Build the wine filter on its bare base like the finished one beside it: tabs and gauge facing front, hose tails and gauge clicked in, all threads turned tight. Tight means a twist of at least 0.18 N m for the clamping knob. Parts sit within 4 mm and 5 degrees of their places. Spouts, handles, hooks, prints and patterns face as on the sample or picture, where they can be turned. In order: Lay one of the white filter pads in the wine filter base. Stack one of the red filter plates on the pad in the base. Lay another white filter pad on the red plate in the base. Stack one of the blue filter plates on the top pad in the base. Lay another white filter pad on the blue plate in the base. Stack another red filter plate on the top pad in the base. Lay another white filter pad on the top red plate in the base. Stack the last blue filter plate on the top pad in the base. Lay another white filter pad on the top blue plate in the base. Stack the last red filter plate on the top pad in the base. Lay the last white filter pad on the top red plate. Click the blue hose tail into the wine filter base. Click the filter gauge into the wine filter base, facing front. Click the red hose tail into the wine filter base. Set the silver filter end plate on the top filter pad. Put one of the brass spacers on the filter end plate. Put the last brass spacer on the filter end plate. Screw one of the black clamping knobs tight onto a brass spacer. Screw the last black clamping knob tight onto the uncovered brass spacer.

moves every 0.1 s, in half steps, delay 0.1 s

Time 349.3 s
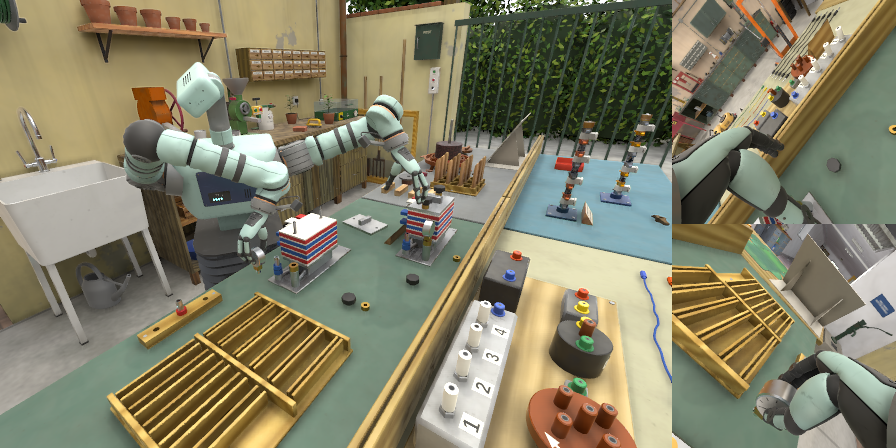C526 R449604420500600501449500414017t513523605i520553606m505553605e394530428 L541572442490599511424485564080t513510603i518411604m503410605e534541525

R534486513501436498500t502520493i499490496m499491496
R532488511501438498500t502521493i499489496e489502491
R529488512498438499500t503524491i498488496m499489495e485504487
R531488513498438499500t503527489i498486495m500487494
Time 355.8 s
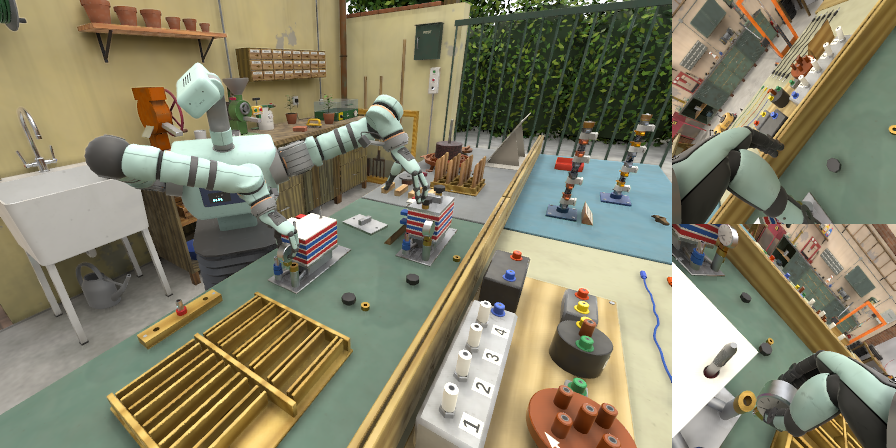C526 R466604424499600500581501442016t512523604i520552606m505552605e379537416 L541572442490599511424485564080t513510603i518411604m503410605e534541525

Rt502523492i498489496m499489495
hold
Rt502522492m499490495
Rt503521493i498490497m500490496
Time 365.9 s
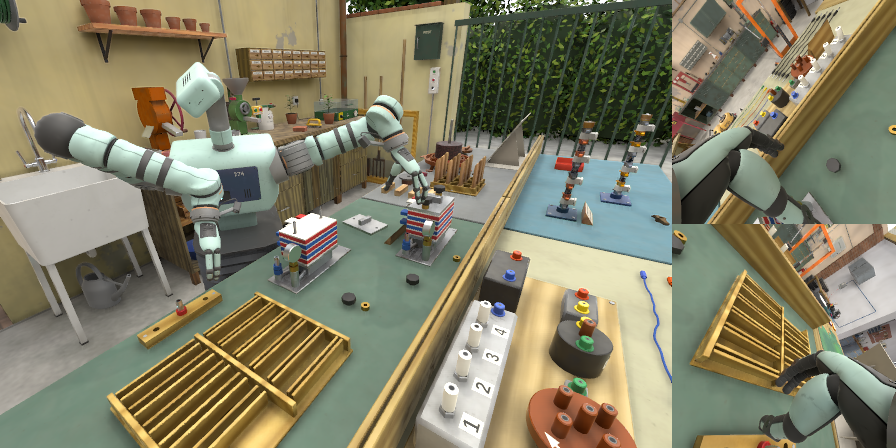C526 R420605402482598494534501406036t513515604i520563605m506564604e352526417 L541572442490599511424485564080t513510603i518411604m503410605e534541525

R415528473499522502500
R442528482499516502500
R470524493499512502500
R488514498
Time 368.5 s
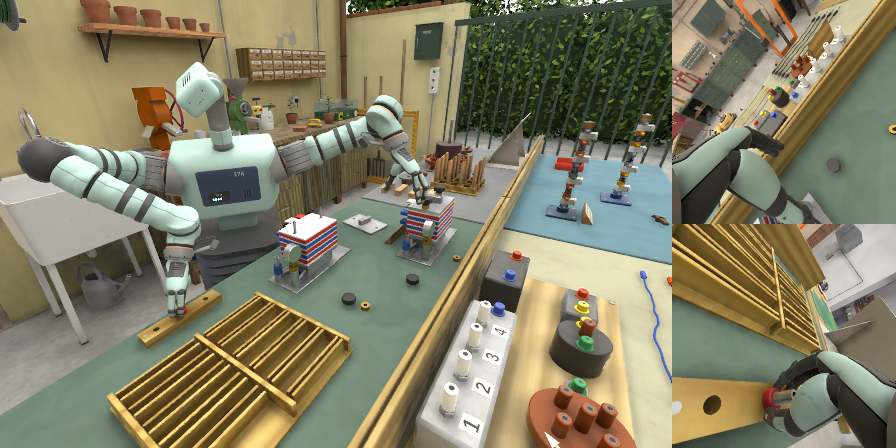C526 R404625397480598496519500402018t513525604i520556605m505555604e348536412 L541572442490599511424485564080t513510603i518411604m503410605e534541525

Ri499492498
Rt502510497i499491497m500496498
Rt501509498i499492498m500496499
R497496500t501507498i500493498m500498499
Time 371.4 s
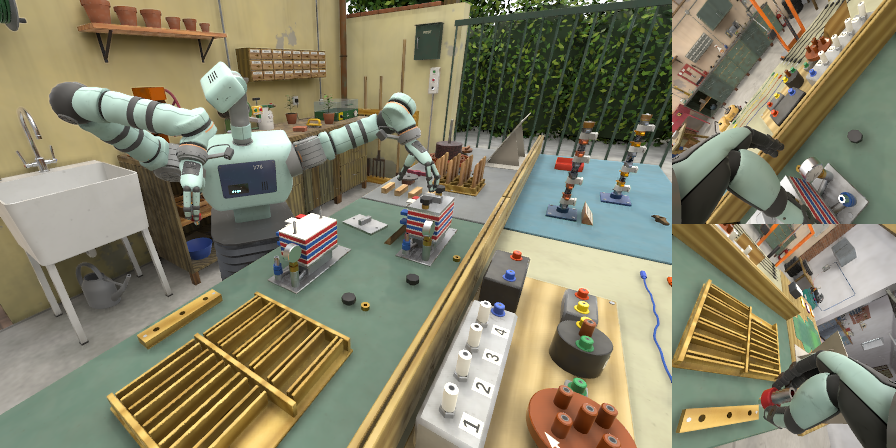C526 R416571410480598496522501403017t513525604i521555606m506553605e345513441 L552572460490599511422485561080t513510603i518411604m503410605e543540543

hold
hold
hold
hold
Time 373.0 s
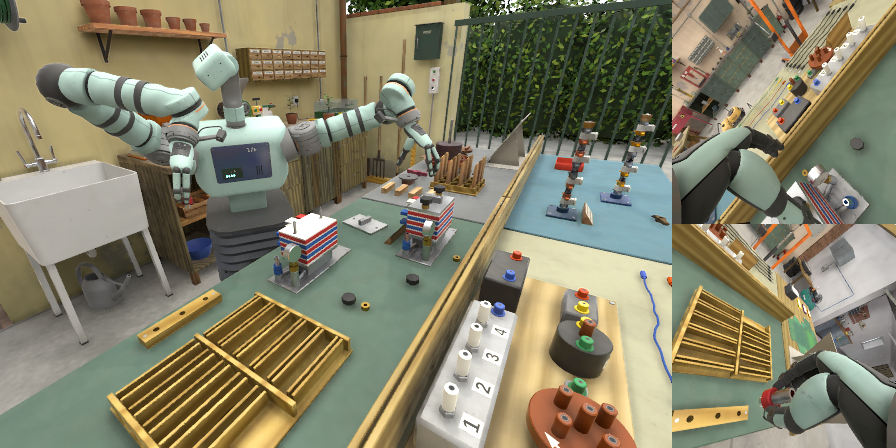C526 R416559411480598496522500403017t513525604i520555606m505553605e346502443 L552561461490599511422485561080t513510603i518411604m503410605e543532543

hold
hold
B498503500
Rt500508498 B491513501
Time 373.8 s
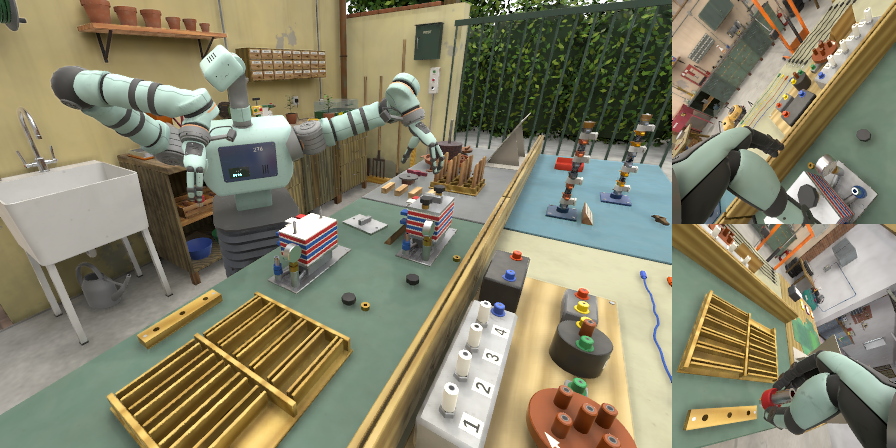C526 R424559421480598496523500403017t512525604i520555606m505553605e354502454 L560561472490599511422485560080t513510603i518411604m503410605e551532556

hold
hold
hold
hold
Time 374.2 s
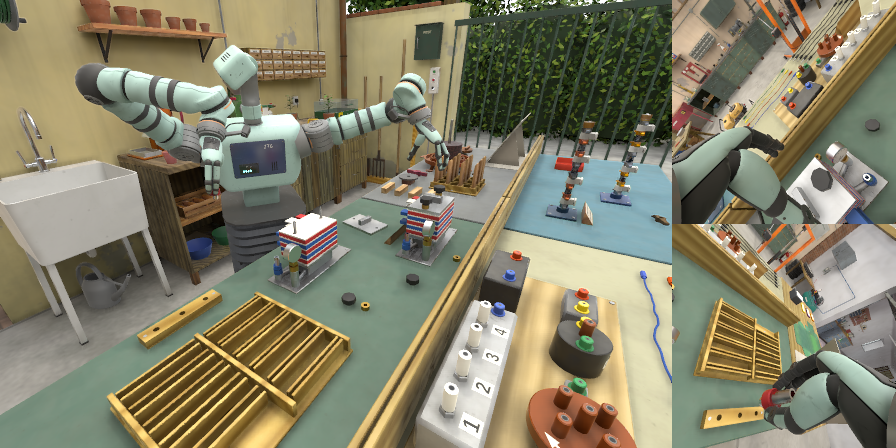C526 R426560423480598496523501403017t512525604i520555606m505553605e355503455 L562561474490599511422485560080t513510603i518411604m503410605e552533556

hold
hold
hold
hold
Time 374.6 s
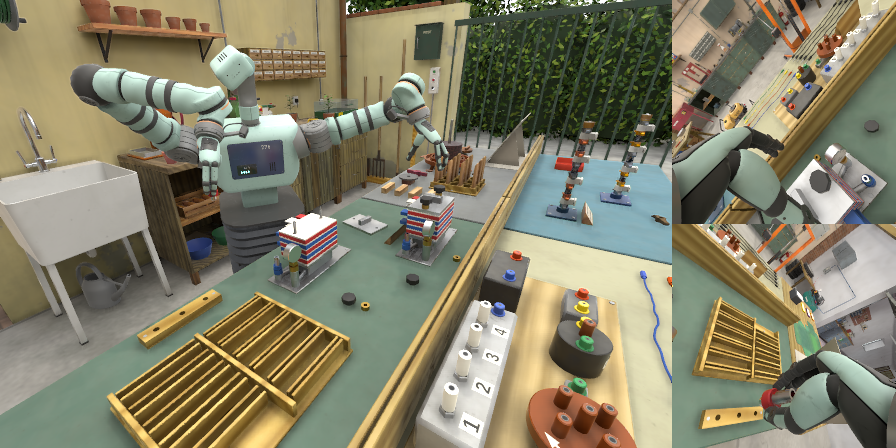C526 R427559424480598495523500403017t512525604i520555606m505553605e355503455 L562561475490599510422485560080t513510603i518411604m503410605e552532557

hold
hold
Re500516487
Re496540471
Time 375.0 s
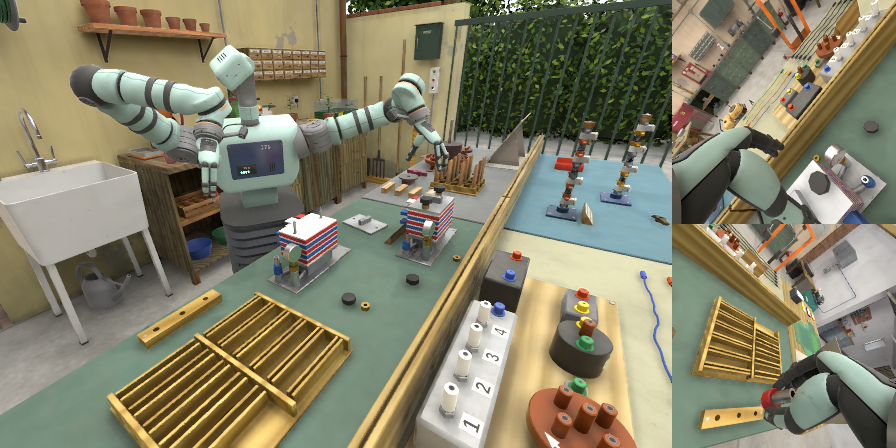C526 R426560423480598496523501403017t512525604i520555606m505553605e355503455 L562561474490599511422485560080t513510603i518411604m503410605e552532557

Re495556462
Re498556465
Re500552469
Rt502509498e505554470
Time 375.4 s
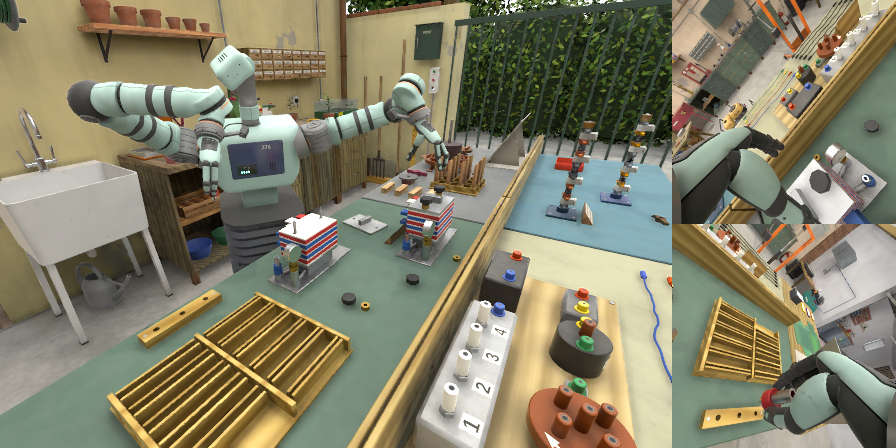C526 R426559423480598496523501403017t512525604i520555606m505553605e354513448 L562561474490599511422485560080t513510603i518411604m503410605e552533557

R504502511
R514510520500498500500
R535520540500496503500
R550530558500494503500
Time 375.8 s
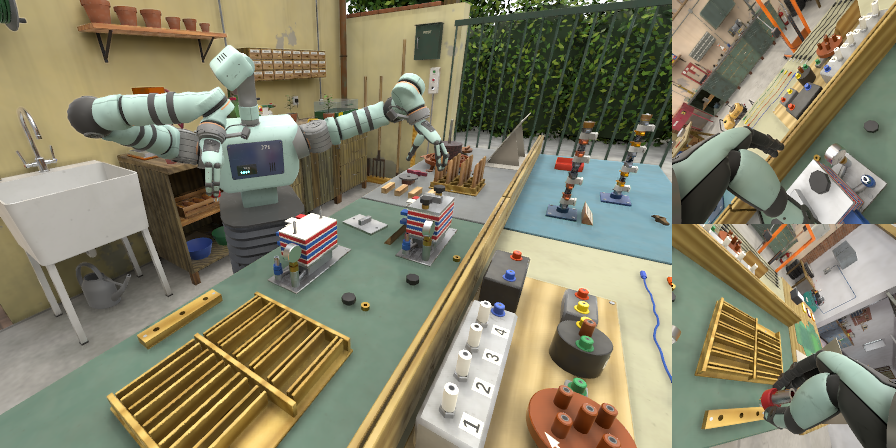C526 R428561425480598496524501403017t513525605i520555606m505553605e356520444 L562561474490599511422485560080t513510603i518411604m503410605e552532557

R561532570502492504500t502510497
R566530574503490505500t502511496i499492497
R566528577503488505500t502513496i499491497m499497499
R566528580505488504500t502512496
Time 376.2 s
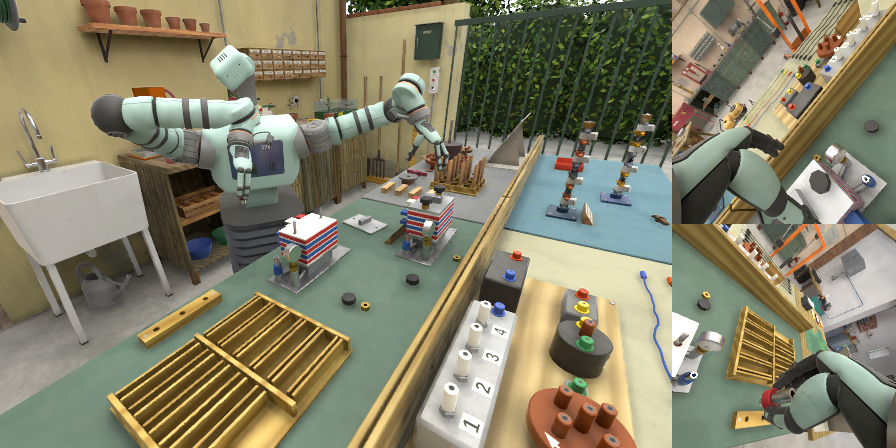C526 R443569441476597495531503405016t513525604i520555605m505553605e377519443 L562561474490599511422485560080t513510603i518411604m503410605e552532557

R565528578505488504500
R566528577505486507500m500497499
R566530577505486507500e591522522
R566532577505488504500e589532525
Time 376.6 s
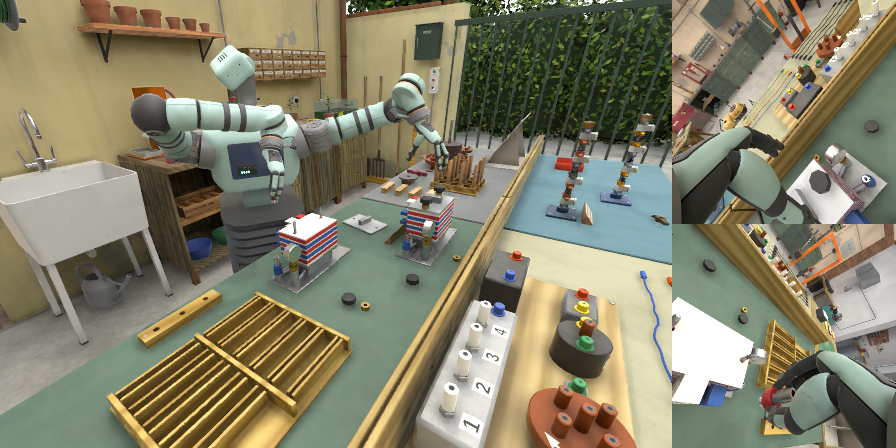C526 R456575456472596496538507408016t513526604i520555605m505553605e393520446 L562561474490599511422485560080t513510603i518411604m503410605e552532557

R566532574503490503500
R566536571503490503500
R565540568503490500500e577540542
R562546566501492496500e572550542
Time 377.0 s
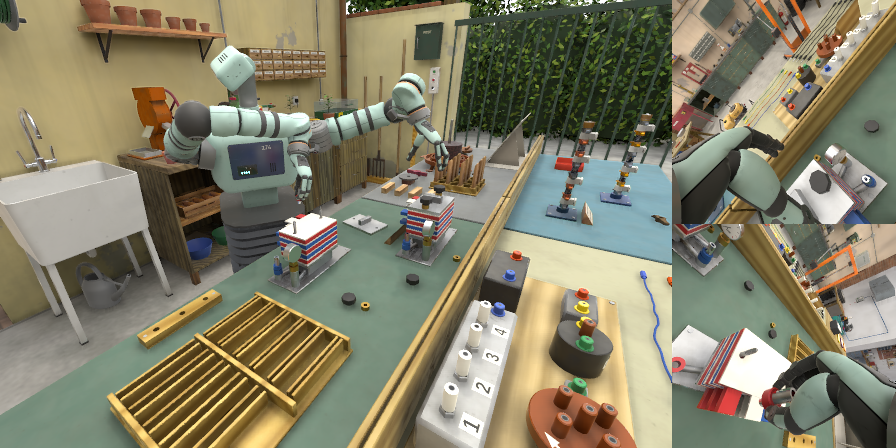C526 R472583473468595496545511412016t513526604i520555605m505553605e413525454 L562561474490599511422485560080t513510603i518411604m503410605e552533556

R557560553498498490500e563558540
R546566536498504487500e547556532
R523542517498504490500e522538514
Re504514501
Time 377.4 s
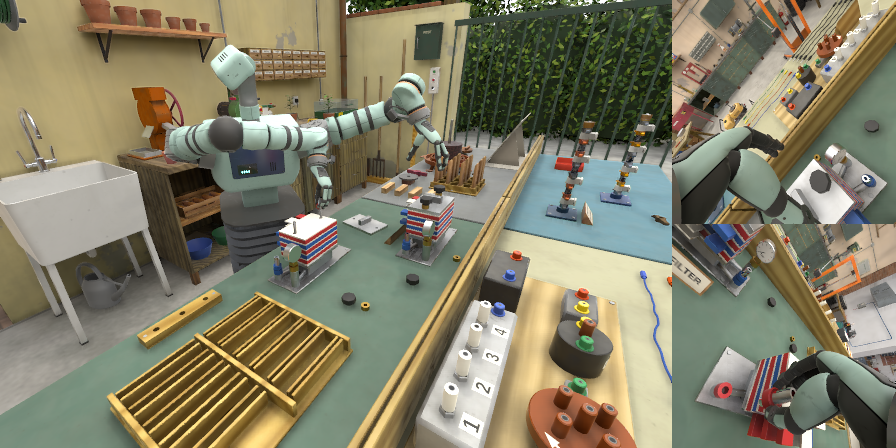C526 R485597484472596494547508412016t513526604i520555605m505553605e427536463 L562561474490599511422485560080t513510603i518411604m503410605e552532556

hold
hold
hold
hold
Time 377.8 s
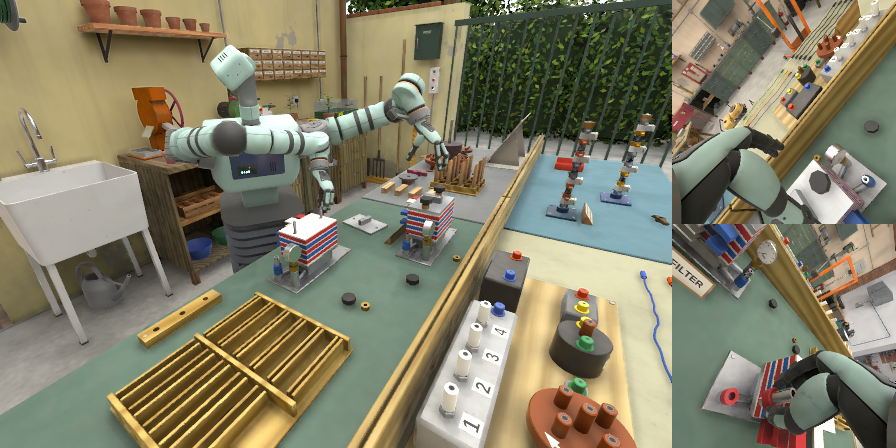C526 R486598485474596494547507412016t513526604i520555605m505553605e427538463 L562561474490599511422485560080t513510603i518411604m503410605e552532556

hold
R499496502
hold
hold
R499504502500496497500
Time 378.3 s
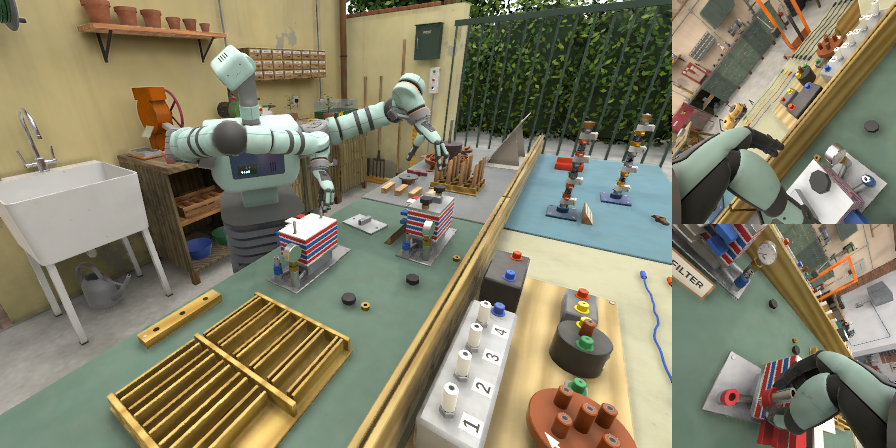C526 R486598485474596494547507412016t513526604i520555605m505553605e428538463 L562561474490599511422485560080t513510603i518411604m503410605e552532556

R500512500500490497500
R498520499498486496500e495504493
R500526497498482493500e494500492
R500528497496482492500e494502492
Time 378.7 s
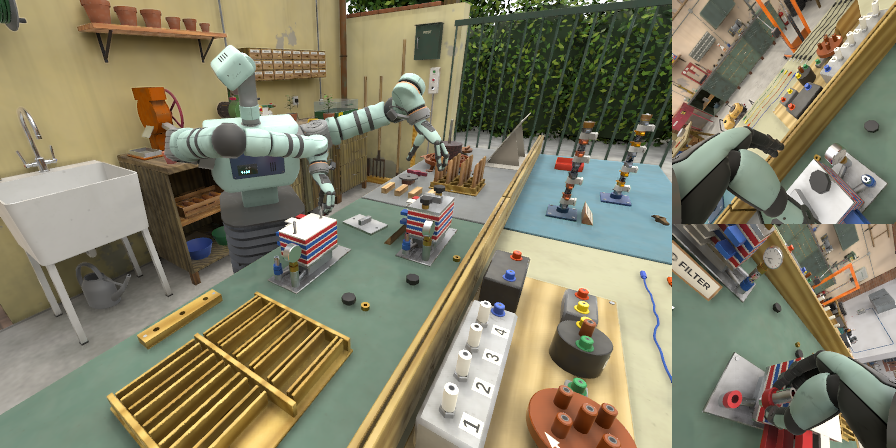C526 R486602484477597491554505416016t513526604i520555605m505553605e427539462 L562561474490599511422485560080t513510603i518411604m503410605e552532556

R498530496496482492500e494502492
R500534497498484493500e497506495
R498538499500490497500e501512498
R497532500500494497500e505508504
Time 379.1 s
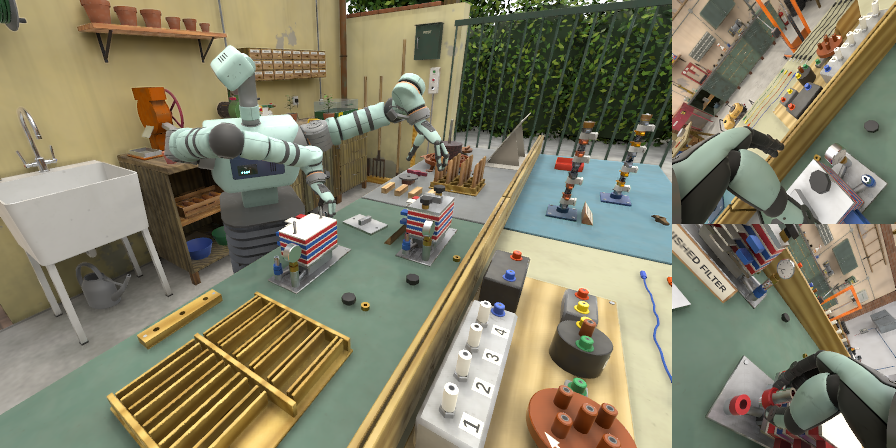C526 R487610483484598487565500424016t513526604i520555605m505553605e426540461 L562561474490599511422485560080t513510603i518411604m503410605e552533556

R499524502e505508504
R497512503500500500500e505506504
Re503502503
hold
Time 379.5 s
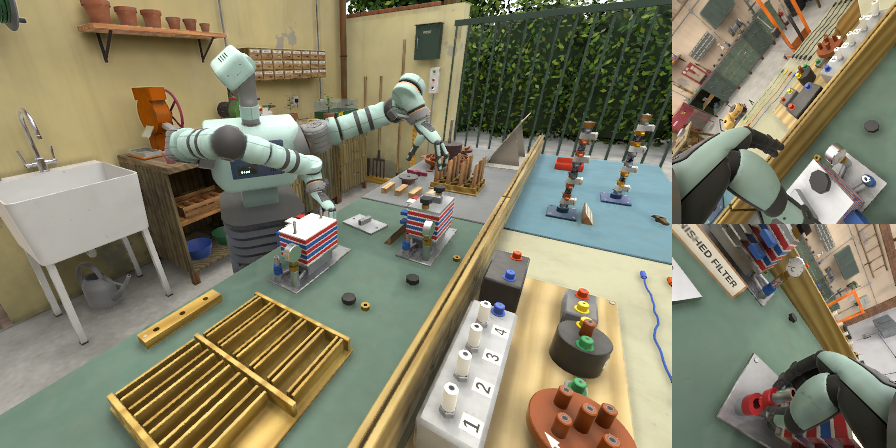C526 R487615483484598486566500425016t513526604i520555605m505553605e427540462 L562561474490599511422485560080t513510603i518411604m503410605e552532556

hold
R496500499501500496500
R493504499504500493500e494502492
R494504500e497498497
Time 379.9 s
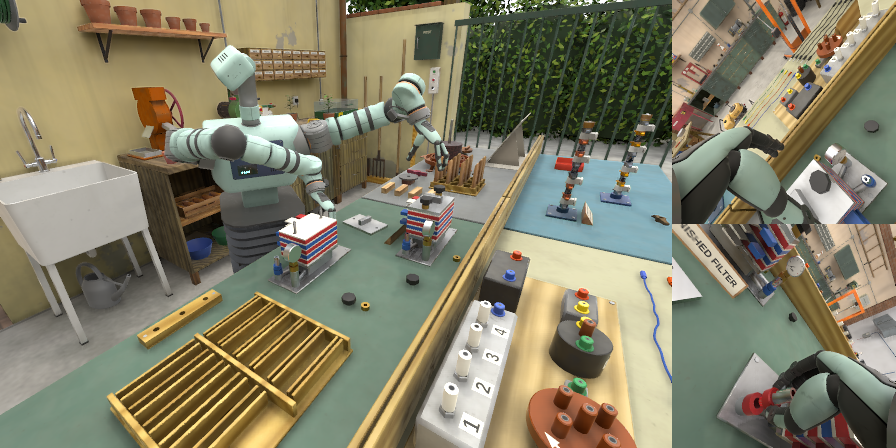C526 R487616483486598487566499425016t513526604i520555605m505553605e426540461 L562561474490599511422485560080t513510603i518411604m503410605e552533556

R497504500e503496505
R499506502
R499506502
hold
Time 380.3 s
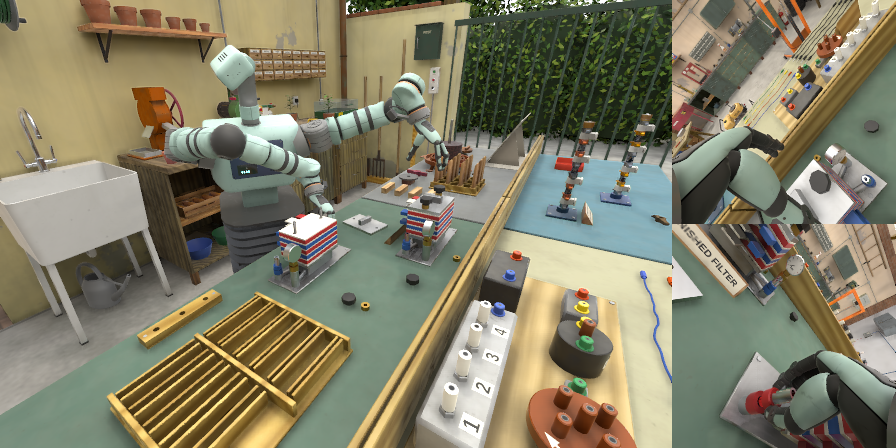C526 R487618483487598488566499424016t513526604i520555605m505553605e427540462 L562561474490599511422485560080t513510603i518411604m503410605e552532557

hold
Rt501511497i499490497
hold
Rt502515495i498488496m500495498
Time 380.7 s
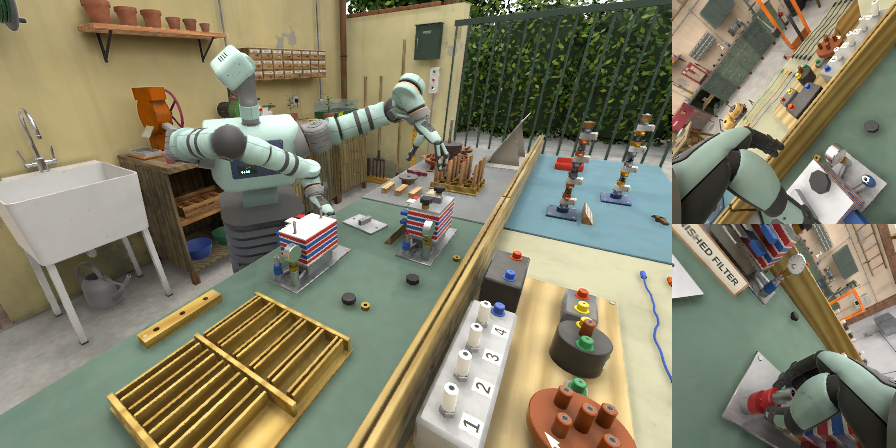C526 R487618483487598488566499424016t512526604i520555605m505553605e427540462 L562561474490599511422485560080t513510603i518411604m503410605e552532557

R497500500t504526489i497483494m500490496
R497504500t506534483i497479491m500486493
R499506502t504527488i497482493m500490495
R499508502t504523491i497483494m500492497
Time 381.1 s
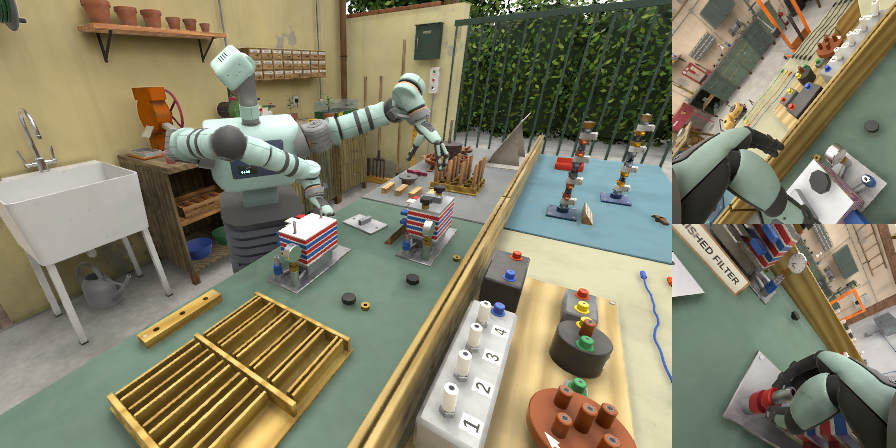C526 R487620483487598488565499424013t511527604i523554605m506551604e427541462 L562561474490599511422485560080t513510603i518411604m503410605e552532557

R496510502t505521492i495485495m499493497
R496512502t506519493i497486495m499494498
R497516500
R497520500t507520493
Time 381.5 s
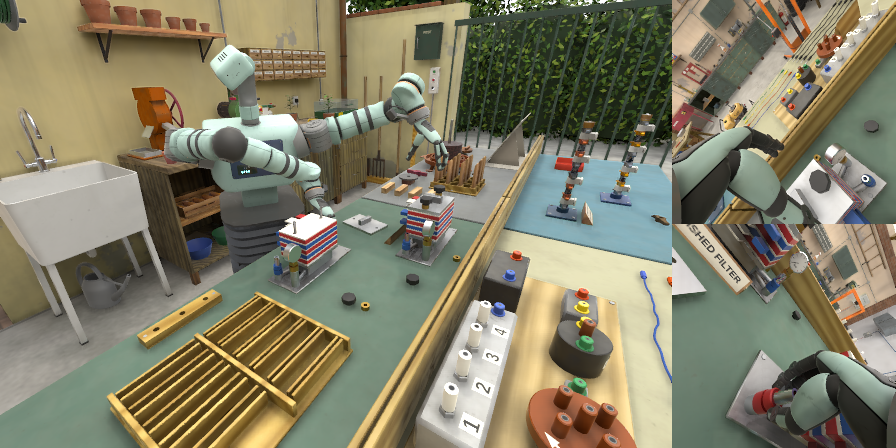C526 R487621483488598488566498424014t510526604i520554605m505551604e427542462 L562561474490599511422485560080t513510603i518411604m503410605e552532557

Rt505523491i498488496m500492496
Rt506527489i498486496m500490496
Rt507529487i498485495m500489495
Rt508530485i497484494m500488494
